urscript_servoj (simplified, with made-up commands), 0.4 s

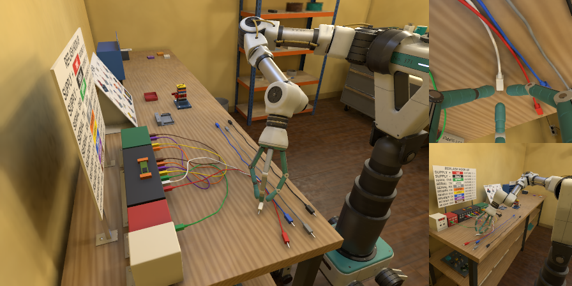R joints 101 39 -120 132 49 -49 -1, 519 28 41, 32 38 -87, -39 89 25, 20, tips 0 -16 200, 14 8 199, -14 8 199. Torso joints 317. Base. Camera 836 505 567, -28 -80 -53, -94 33 0
servoj([1.7573, 0.6818, -2.0920, 2.2986, 0.8545, -0.8468, -0.0212])
rq_move(226)
set_thumb([0.000, -0.016, 0.200])
set_index([0.014, 0.008, 0.199])
set_middle([-0.014, 0.008, 0.199])
set_torso([0.317])
set_base([0.000, 0.000, 0.0000])

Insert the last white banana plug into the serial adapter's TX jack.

servoj([1.7370, 0.6830, -2.0978, 2.2870, 0.8329, -0.8371, -0.0250])
rq_move(225)
set_thumb([0.000, -0.017, 0.200])
set_index([0.015, 0.008, 0.200])
set_middle([-0.015, 0.008, 0.199])
set_base([0.000, 0.000, 0.0003])
